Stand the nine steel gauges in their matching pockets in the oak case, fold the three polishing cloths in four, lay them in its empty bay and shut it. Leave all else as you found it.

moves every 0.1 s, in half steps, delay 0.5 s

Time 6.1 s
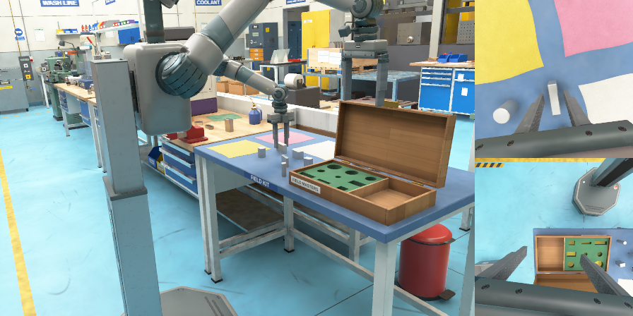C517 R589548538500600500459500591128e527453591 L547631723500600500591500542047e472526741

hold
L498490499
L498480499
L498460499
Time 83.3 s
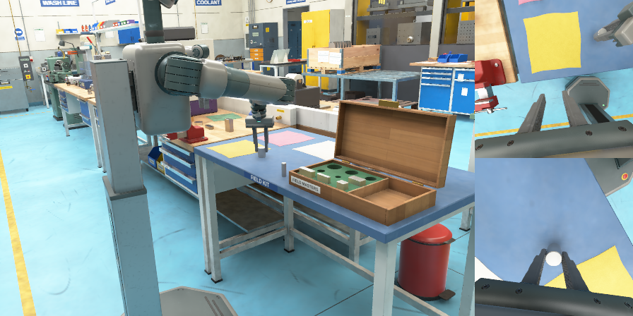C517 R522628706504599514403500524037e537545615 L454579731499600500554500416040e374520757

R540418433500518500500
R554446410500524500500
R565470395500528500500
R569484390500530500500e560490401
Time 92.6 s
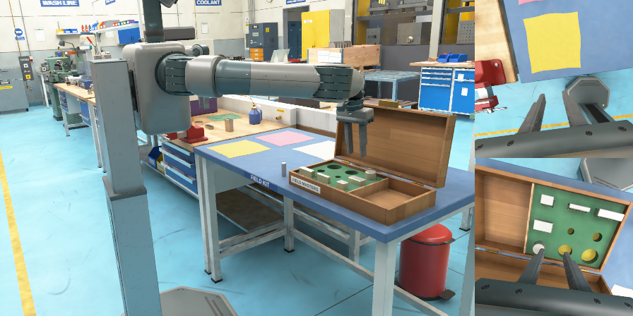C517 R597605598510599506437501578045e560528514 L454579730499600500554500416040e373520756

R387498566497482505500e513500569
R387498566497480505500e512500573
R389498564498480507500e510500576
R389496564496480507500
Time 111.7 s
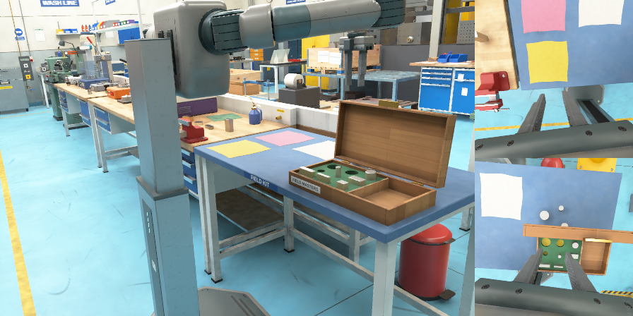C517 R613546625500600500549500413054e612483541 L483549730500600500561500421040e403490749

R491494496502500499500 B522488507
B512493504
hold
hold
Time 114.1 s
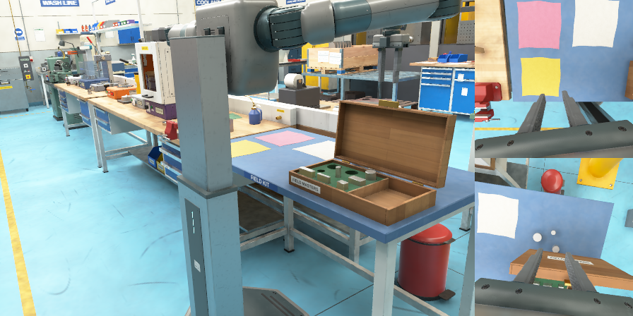C517 R643546635500600500554500416054e643474549 L507549732499600500566500425040e424490746

Re470418527
Re467420532
Re467426532
hold
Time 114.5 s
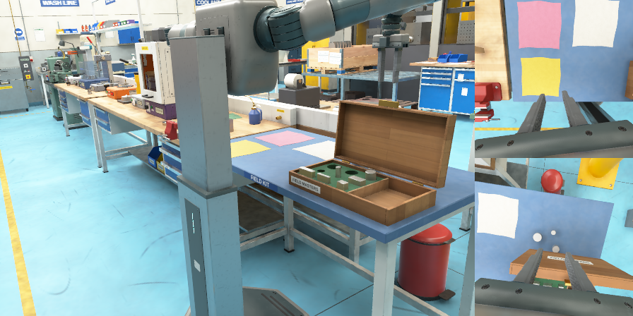C517 R643546635500600500554500416054e640461551 L507549732500600500566500425040e424490746

hold
R501498496
hold
hold
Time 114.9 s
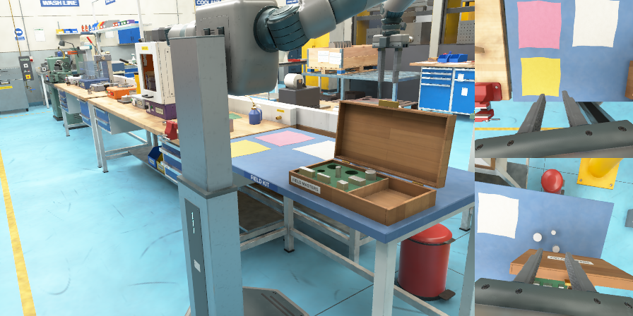C517 R642546635500600500554500416054e635448555 L507549732499600500566500425040e424490746

hold
hold
R499506498
R499514498e510522506
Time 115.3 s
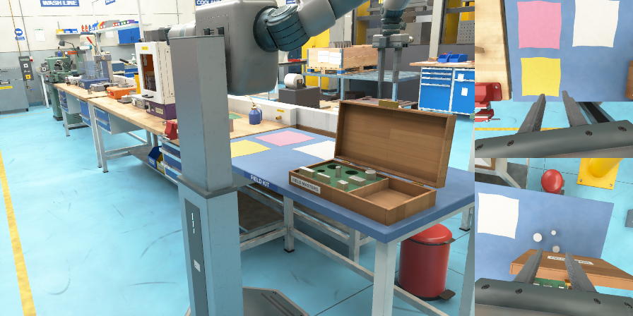C517 R643546635500600500554500416054e633445556 L507549732500600500566500425040e424490746

R502532499499500502500e519544503
R502546501e526564505
R505568505499500502500e531580514
R506584507499500502500
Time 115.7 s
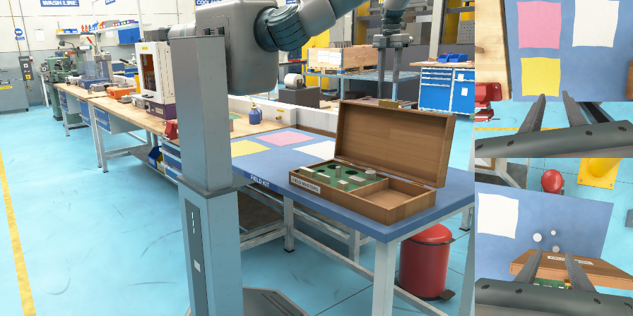C517 R643546635500600500554500416054e633445556 L507549732500600500566500425040e424490746

R508600508497500505500
R507610511
R507618509
R506620507499500502500e520602528
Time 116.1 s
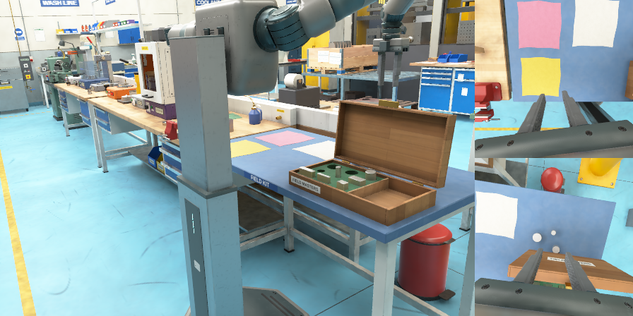C517 R643552636499600499554500416054e637453557 L507549732500600500566500425040e424490746

R503622503e516600529
R502622499e512592528
R499622498
R499622498
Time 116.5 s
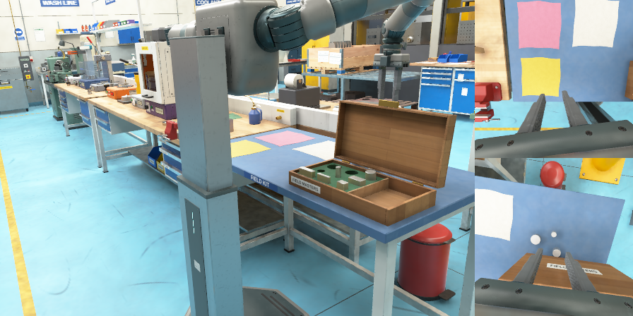C517 R644569637497600498554500416054e640465561 L507549732500600500566500425040e424490746

R499616496
R497608497
R499592496
R499578496e498570507
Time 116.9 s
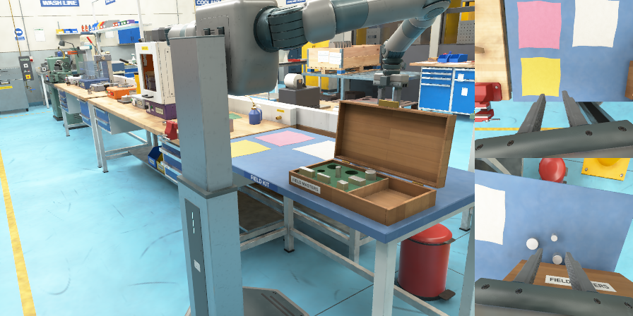C517 R645590638496600497554500416054e642479565 L507548732500600500566500425040e424490746

R499558498e497560505
R499540498
R499522498
hold
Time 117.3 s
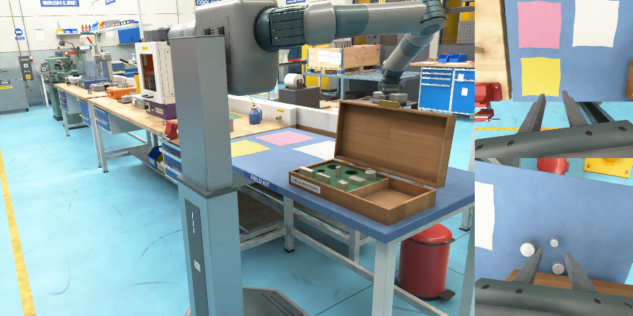C517 R645607638496600497554500416054e643491568 L507549732500600500566500425040e424490746

hold
hold
hold
R499504496
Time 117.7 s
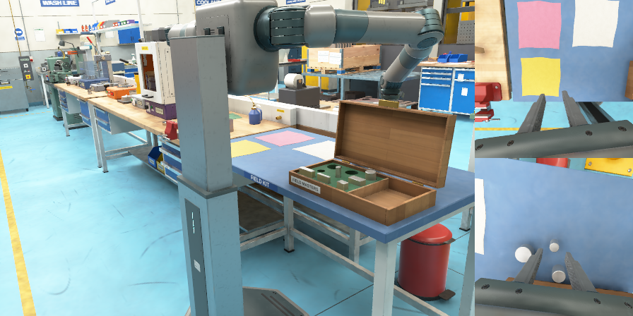C517 R645613638496600497554500416054e642499569 L507549732500600500566500425040e424490746

R499512496
R499524496
R499536496
R499548498
R499558498
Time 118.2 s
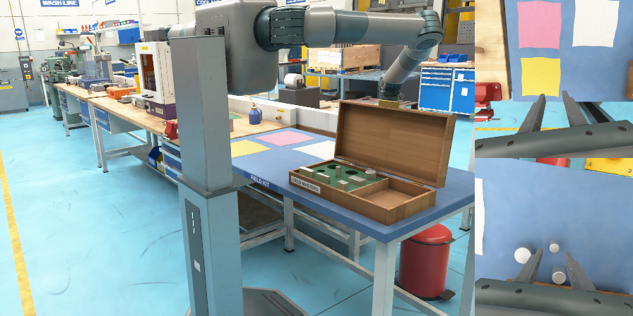C517 R645614638496600497554500416054e642499569 L507549732500600500566500425040e424490746

R499560496
R499554498
R499542496e493530519
R499530496
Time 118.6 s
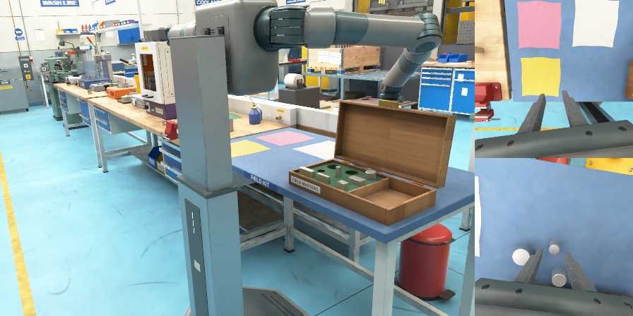C517 R645620638496600497554500416054e642503570 L507549732500600500566500425040e424490746

R499518496
hold
hold
hold
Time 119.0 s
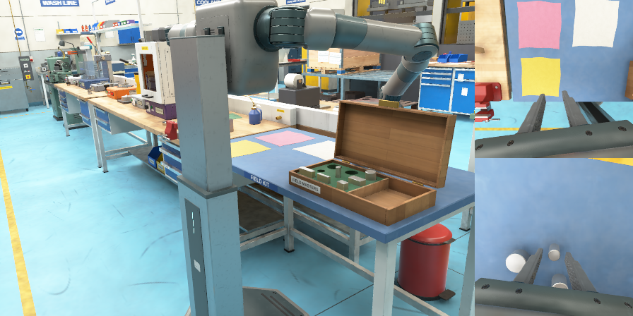C517 R645628638496600497554500416054e641509572 L507549732500600500566500425040e424490746

hold
R499498498500500500460
R499498498500500500460
R499498498500500500460
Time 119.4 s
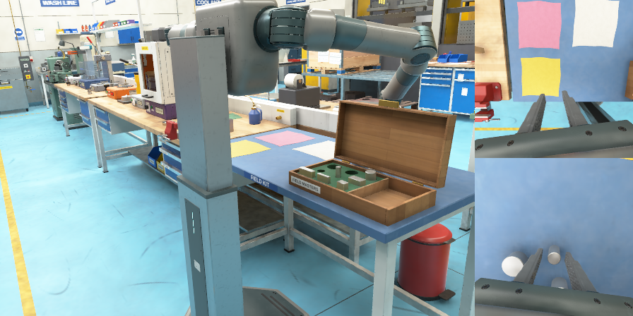C517 R645630638496600497554500416054e640510572 L507549732500600500566500425040e424490746

R499498498500500500490
R499498496500500500490
R499498496500500500490
hold
hold
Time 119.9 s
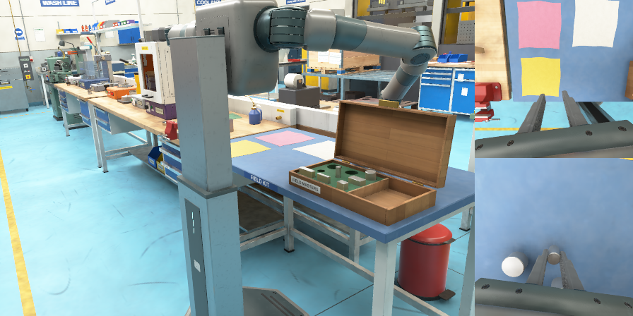C517 R645630638496600497554500416028e640510573 L507549732500600500566500425040e424490746

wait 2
R498490499
R498480499
R500462500
R500446500
R501424502
R499406502e509440487
R498390507e508430492
R491382513e506426492
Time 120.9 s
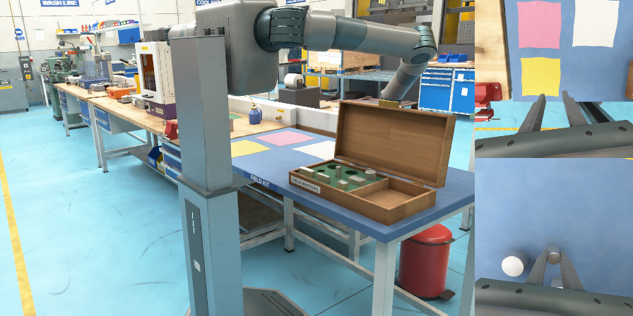C517 R645628638496600497554500416028e641509572 L507549732499600500566500425040e424490746

R478382527e502430508
R464390543e496438524
R449410562e489450551
R434432576e483464567
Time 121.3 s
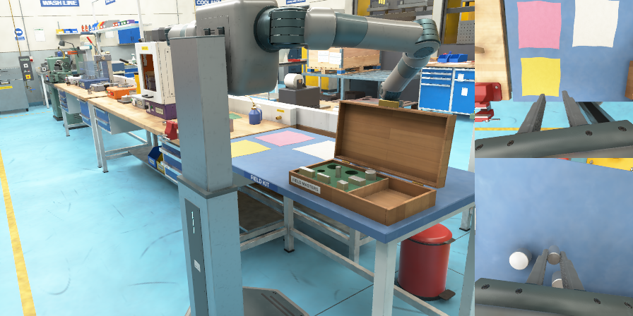C517 R645616639496600497554500416028e642501570 L507548732500600500566500425040e424490746

R424454587e477478583
R419468591e473492590
R418476593e469496591
R416480594e464498595
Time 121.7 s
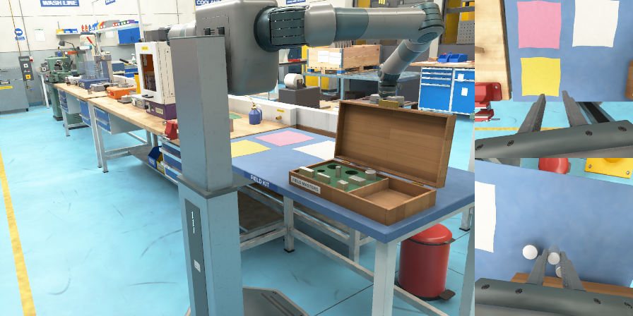C517 R642600644496600497554500416028e642490572 L507548732499600500566500425040e424490746

R416480594e460502596
R411480591e456504597
R404480582e455500591
R396482566e457496578
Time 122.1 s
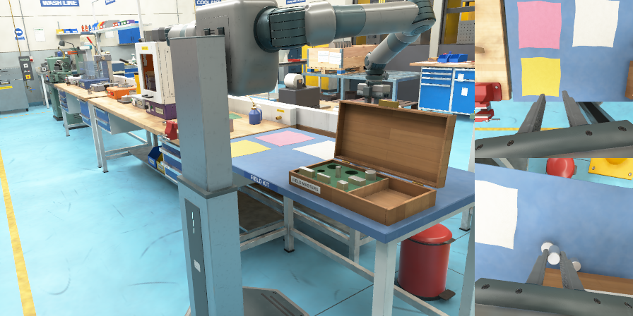C517 R629593659496600497554500416028e638487585 L507549732500600500566500425040e424490746

R388484537e464488560
R382486509e472484543
R380490477e482480526
R382494454e490484515
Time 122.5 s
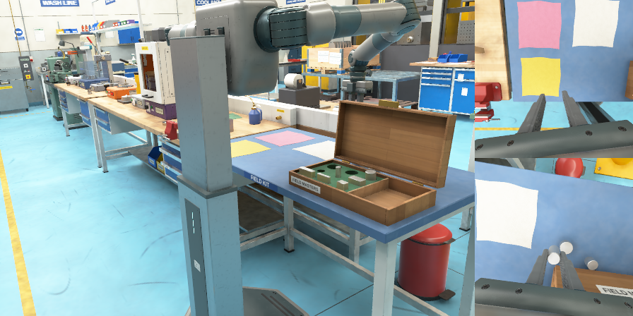C517 R618591672496600497554499416028e632487599 L507549732500600500566500425040e424490746

R387496436501500502500e494484508
R390496431e492480508
R391498426
R393498421
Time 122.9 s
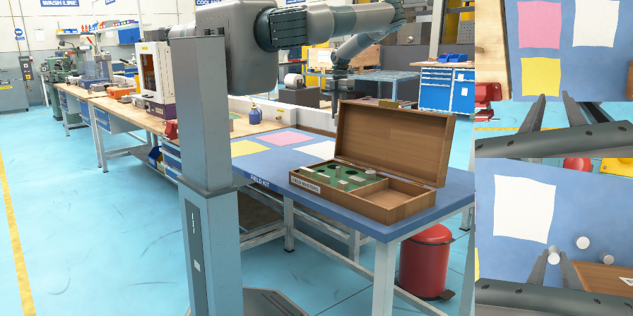C517 R601589678496600497554500416028e627484607 L507549732500600500566500425040e424491746

R401500413500504500500
R416506405500508500500
R439514392500514500500
R464522383499518502500
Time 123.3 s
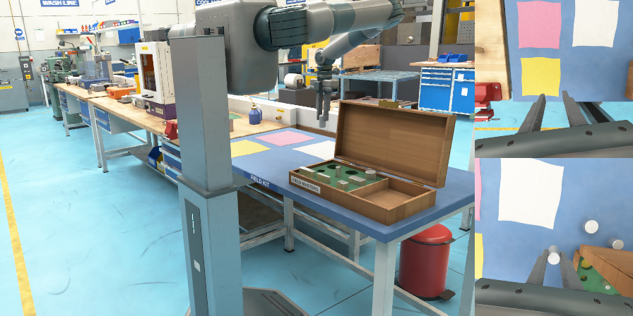C517 R581589669496600498554500416028e626481608 L507549732499600500566500425040e424490746

R493528377499522502500e532518450
R514530378499526502500e541526431
R529532378498528501500e548528416
R535534378500530500500e547534406
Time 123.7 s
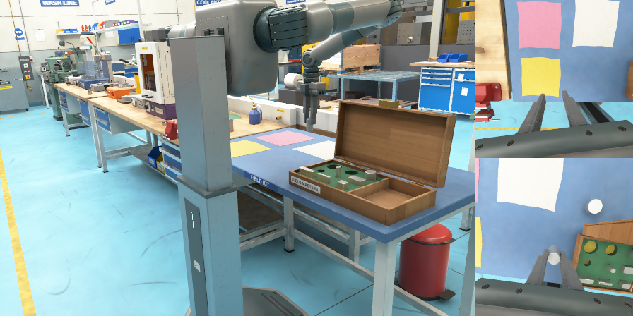C517 R567590655496600498551501414028e626480608 L507549732500600500566500425040e424491746

R538538382500528500500e545540400 Le504500501
R538546388500528500500e543552393
R529560409498522501500e536582397
R521574434498516501500e524602413
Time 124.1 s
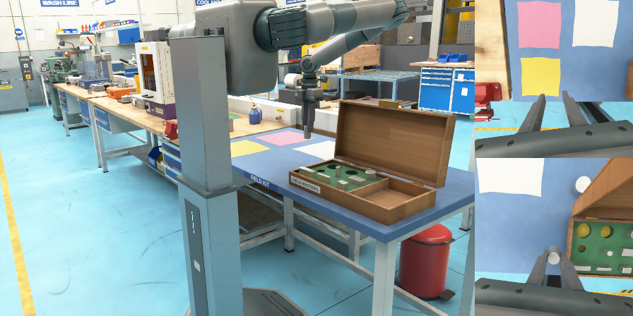C517 R567594639495600499541501409028e632484599 L507548732500600500566500425040e424490746

R510578462e511610435
R505572480e500602454
R502556491e496578470
R501540496
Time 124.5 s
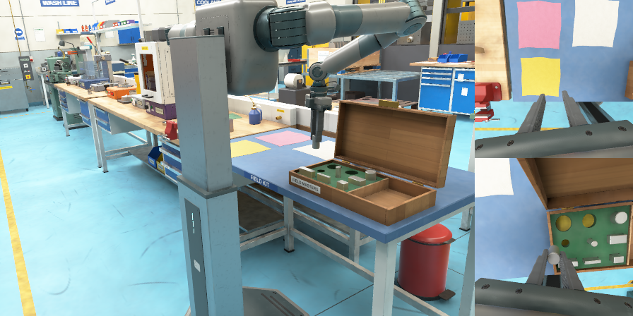C517 R574602620495600500526501403028e639492582 L507549732500600500566500425040e424490746

hold
R499508496502500499500
hold
hold
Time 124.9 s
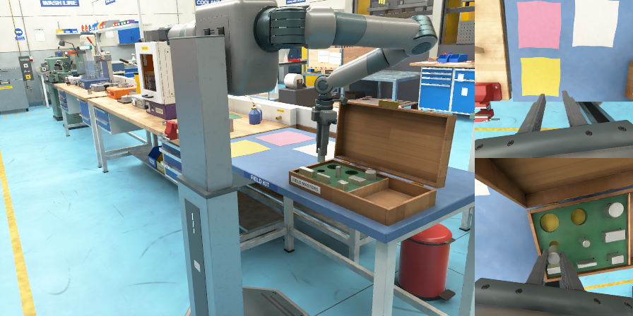C517 R575614616495600499522500402028e641508574 L507549732500600500566500425040e424490746

hold
hold
R499500498
R498504501
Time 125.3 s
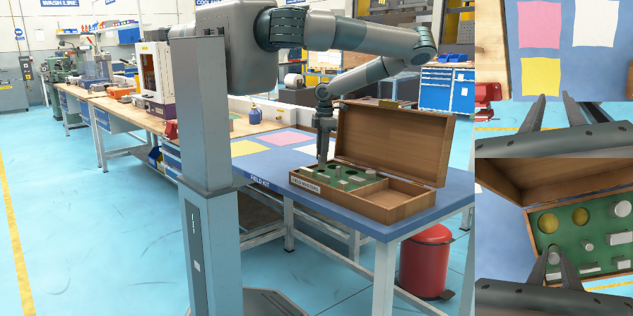C517 R575617616495600499522500402028e640511572 L507549732500600500566500425040e424490746

R498508501
R498510501
R499510498
R499512498
R499512498
R499512498
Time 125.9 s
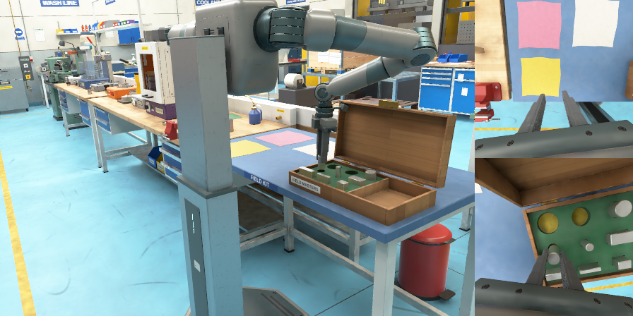C517 R575617616495600499522500402028e640512572 L507549732500600500566500425040e424490746

R499510496
R499510496
R499510496
R499512498
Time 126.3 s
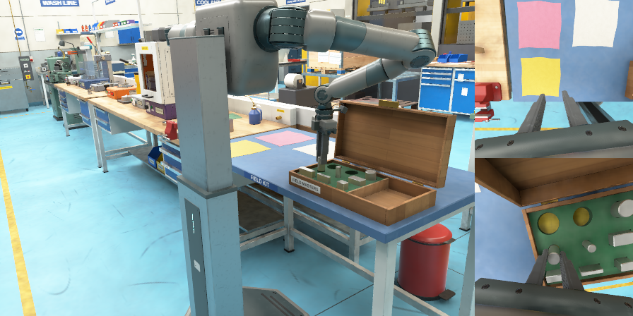C517 R575620616495600499522500402028e640514572 L507549732500600500566500425040e424490746

R499512498
R499512498
R499512496
R499510496
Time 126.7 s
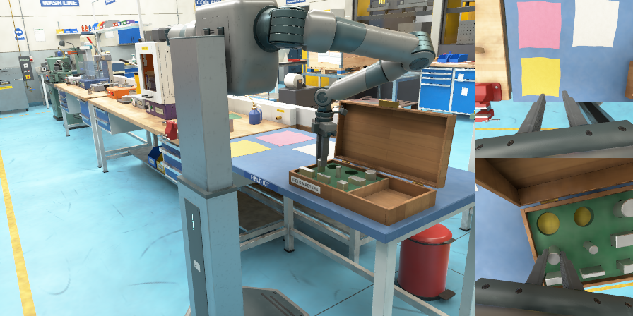C517 R575622616495600499522500402028e639515572 L507549732500600500566500425040e424490746

R499508496
R499498498
hold
hold
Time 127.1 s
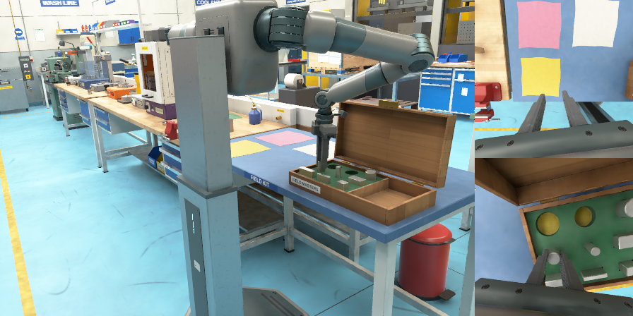C517 R575624616495600499522500402028e639517572 L507549732500600500566500425040e424490746

hold
hold
hold
R499498498500500500510
hold
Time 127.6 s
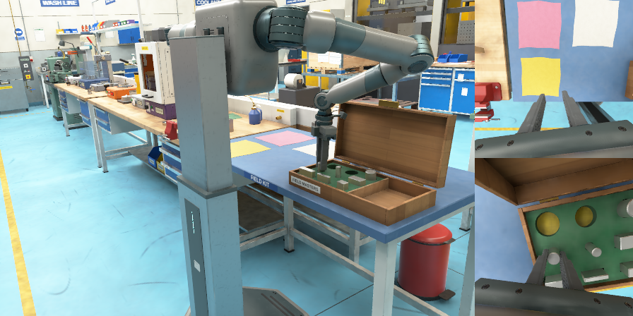C517 R575624616495600499522500402028e639517572 L507549732499600500566500425040e424490746

hold
hold
R499500496
hold
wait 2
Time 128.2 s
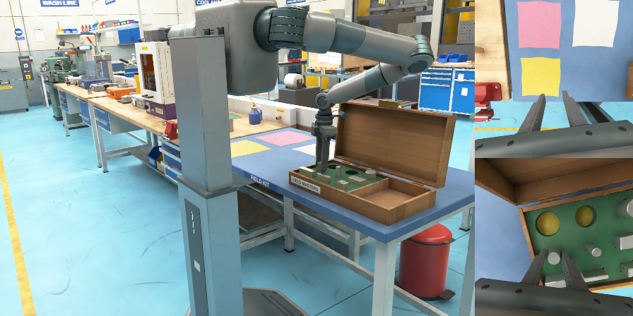C517 R575624616495600499522500402038e639517573 L507549732500600500566500425040e424490746

R499490496
R499480496
R497464497
R497448497
R495428497
R492410502
R487398520
R480398539
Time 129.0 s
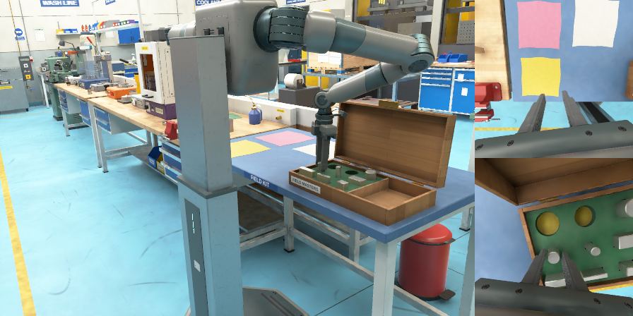C517 R575621616495600499522500402038e639516572 L507549732500600500566500425040e424490746

R471410568
R464428589
R460444604
R460454612
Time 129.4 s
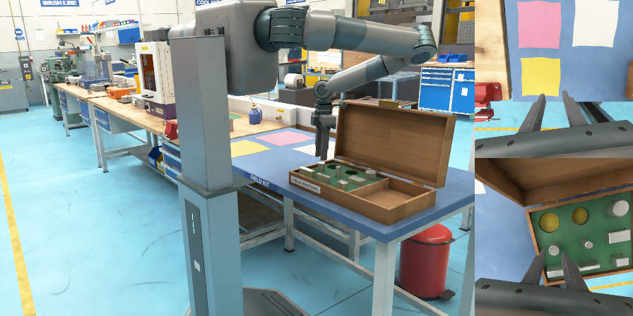C517 R574608617495600499522501402038e641507573 L507549732500600500566500425040e424490746

R465458615
R472460618500498500500
R493462618501494502500
R515468616501490502500
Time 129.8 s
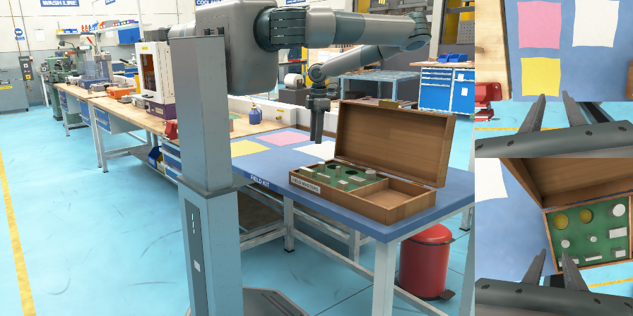C517 R570598629495600499522500402038e638498586 L507549732499600500566500425040e424490746

R544476608499484504500
R568482597500482506500e492490517
R587490584500478506500e497498505
R599494574500478506500e500502500
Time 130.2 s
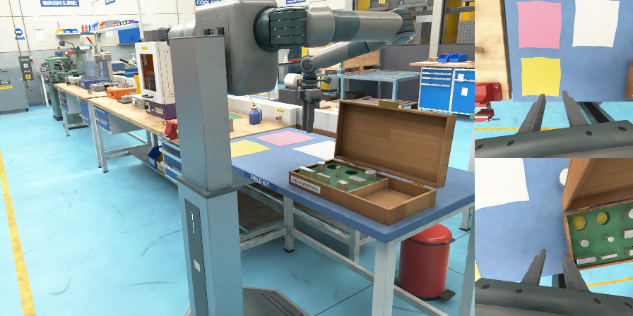C517 R565591650495600498524499403038e632494600 L507549732500600500566500425040e424490746

R606496568500476506500
R609498565500476506503
R612500561499476504500
R615502549499476504507
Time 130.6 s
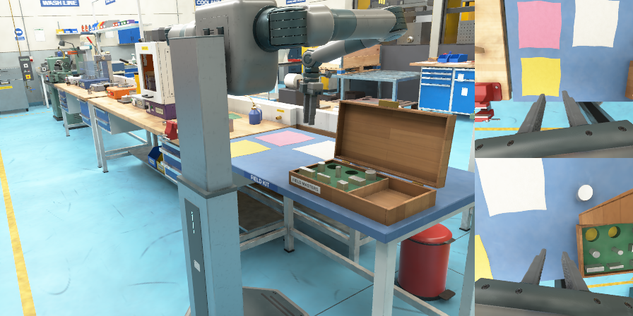C517 R574589664493600496531499405038e630492604 L507549732500600500566500425040e424490746

R618508524499478504500e500520500
R619512494499482504512
R611516457501488502500
R599522429500492500512
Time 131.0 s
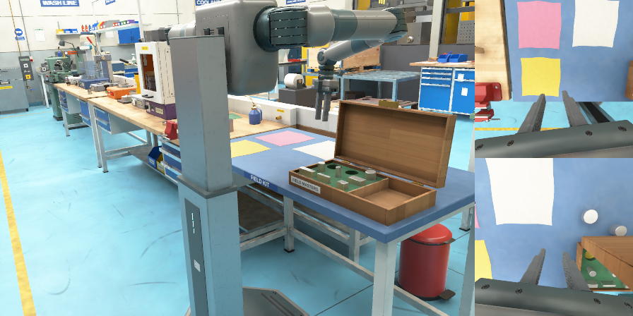C517 R593589676489599494545499411048e630494604 L507549732500600500566500425040e424490746

R587526408
R576532400500498500508e537510415
R563550404
R547570415
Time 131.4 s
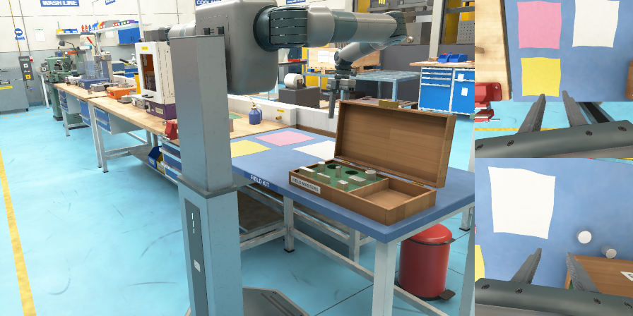C517 R608590676487599492552500415060e631497601 L507549732500600500566500425040e424490746

R525586433
R508596452
R496590470
R492578479
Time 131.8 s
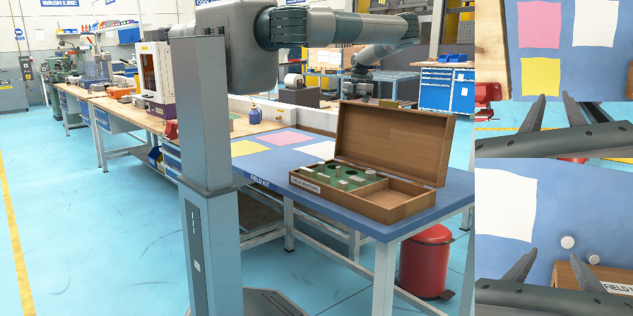C517 R622597661487599492554500416080e637499588 L507549732500600500566500425040e424490746

R492558486e493534506
R495540489
R496524493
hold
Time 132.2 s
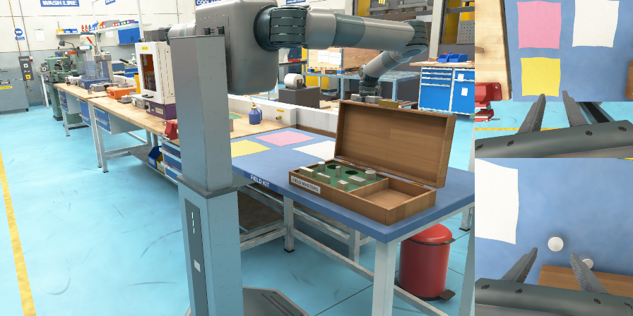C517 R624609654487599492554500416080e638507582 L507549732500600500566500425040e424490746

hold
hold
hold
R499506498
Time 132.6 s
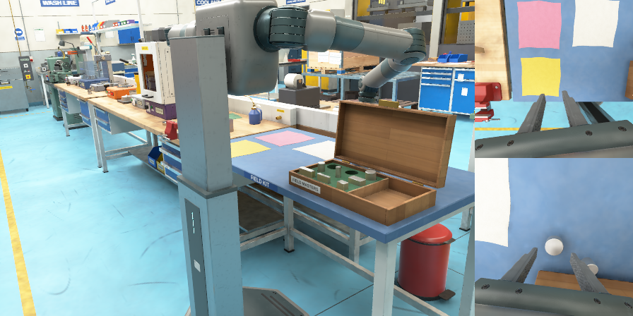C517 R623617652487599491554500416080e638511582 L507549732500600500566500425040e424491746

R497514497
R497530497
R495544495
R495556495
R495558495
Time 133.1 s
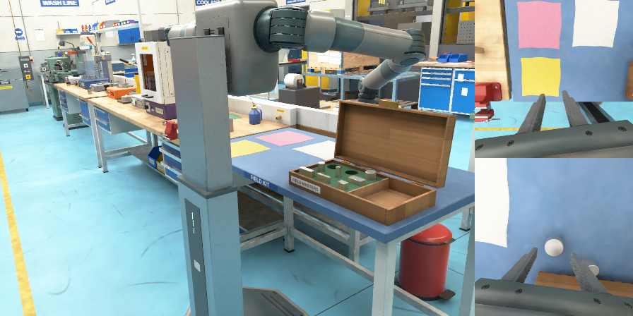C517 R623618652487599492554500416080e637512582 L507549732500600500566500425040e424491746

R495550495
R497538497
R497522497
hold
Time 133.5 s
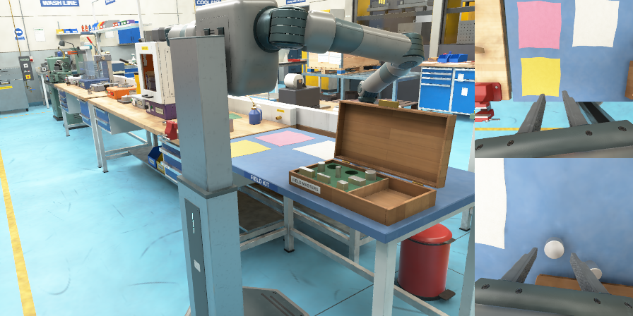C517 R623624652487599491554500416080e636516583 L507549732500600500566500425040e424491746

hold
hold
hold
R499500498500500500460
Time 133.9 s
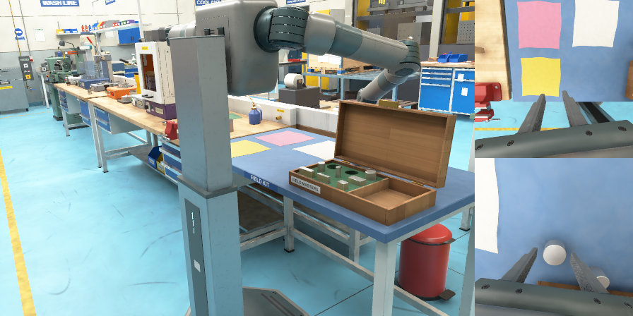C517 R622631652487599491554500416080e635521584 L507549732500600500566500425040e424491746

R499498498500500500460
R499498496500500500460
R498498499502500499460
R498498499502500499490
R497498497502500499490
R499498496500500500490
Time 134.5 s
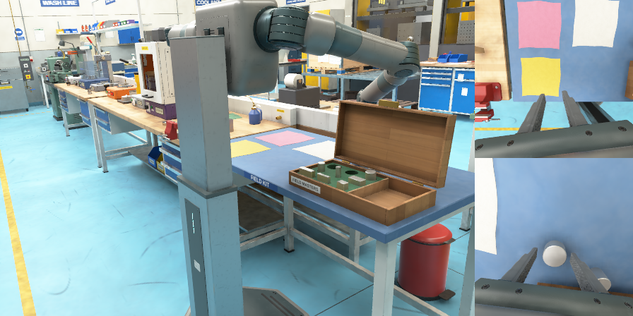C517 R622632652487599491554499416055e634521584 L507549732500600500566500425040e424491746

hold
R499498498
hold
hold
